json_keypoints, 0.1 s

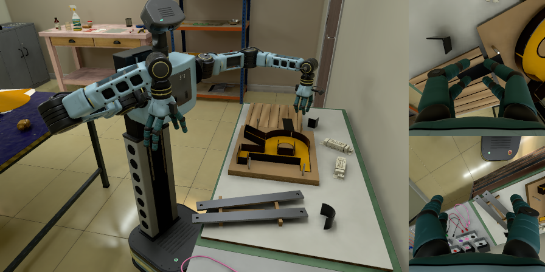R 337 -269 326, 0 0 -100, 0 100 0, 112, tips 19 -66 131, 19 66 131, -19 66 131, -19 -66 131. L 453 533 137, -1 -1 -100, -1 -100 1, 22, tips 19 19 131, 19 -19 131, -19 -19 131, -19 18 131. Base. Camera 957 -815 794, -56 66 -50, 77 63 -3
{"right": {"points": [337.0, -268.8, 446.1, 336.9, -334.7, 326.2, 336.8, -203.0, 326.1], "thumb": [18.6, -65.9, 131.1], "index": [18.6, 65.7, 131.2], "middle": [-18.6, 65.7, 131.2], "ring": [-18.6, -65.7, 131.2]}, "left": {"points": [454.3, 534.7, 257.4, 453.1, 512.2, 137.7, 453.5, 553.8, 137.1], "thumb": [18.6, 18.8, 131.3], "index": [18.6, -18.9, 130.9], "middle": [-18.6, -18.8, 131.2], "ring": [-18.6, 18.5, 130.8]}, "base": [0.0, 0.0, 0.000]}

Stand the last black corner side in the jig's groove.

{"right": {"points": [336.9, -269.1, 445.9, 336.7, -335.0, 325.9, 336.7, -203.3, 325.9]}, "left": {"points": [460.3, 558.7, 254.5, 459.1, 538.3, 134.4, 460.9, 579.9, 134.6], "thumb": [18.5, 18.9, 131.3], "index": [18.6, -19.0, 130.9], "middle": [-18.6, -18.9, 131.2], "ring": [-18.6, 17.9, 130.7]}}
